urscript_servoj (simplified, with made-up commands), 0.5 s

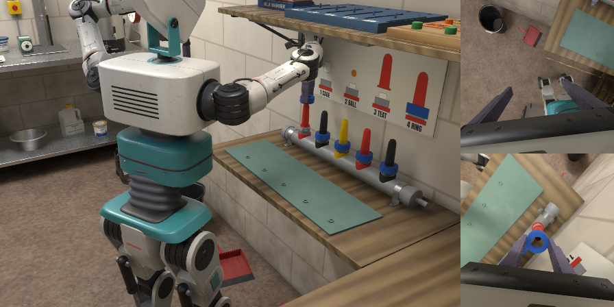R joints 99 17 -84 39 89 -103 -72, 625 -216 215, 0 1 -100, 100 8 0, 53. L joints 145 47 -108 115 -48 97 -116, 328 196 325, 0 0 -100, 0 -100 0, 128. Torso joints 392. Base. Camera -879 -827 718, 76 49 -42, 54 -84 -1
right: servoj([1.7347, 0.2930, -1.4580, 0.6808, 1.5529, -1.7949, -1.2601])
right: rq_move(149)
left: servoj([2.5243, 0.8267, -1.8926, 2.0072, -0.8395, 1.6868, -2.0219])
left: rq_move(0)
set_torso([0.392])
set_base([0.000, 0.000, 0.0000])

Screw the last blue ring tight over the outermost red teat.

right: servoj([1.6413, 0.3292, -1.4536, 0.7617, 1.5230, -1.7172, -1.2213])
right: rq_move(161)
